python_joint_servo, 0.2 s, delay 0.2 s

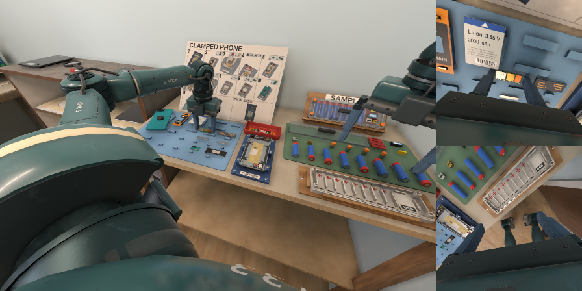R joints 111 3 -91 68 -71 98 -114, 479 38 175, 0 0 -100, 0 -100 0, 110. L joints 93 81 -93 90 -90 89 -143, 416 506 17, 0 0 -100, 47 -88 0, 58. Torso joints 251. Base. Head 48 40. Camera 86 63 389, 51 57 -64, 74 -67 0
right.servo_j([1.931, 0.050, -1.586, 1.179, -1.238, 1.709, -1.992])
right.gripper.move(0.110)
left.servo_j([1.619, 1.422, -1.630, 1.575, -1.562, 1.557, -2.497])
left.gripper.move(0.058)
torso.move(0.251)
base.move(0.000, 0.000, 0.000)
head.move(0.839, 0.699)

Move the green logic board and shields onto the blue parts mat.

left.servo_j([1.623, 1.424, -1.626, 1.576, -1.561, 1.564, -2.497])
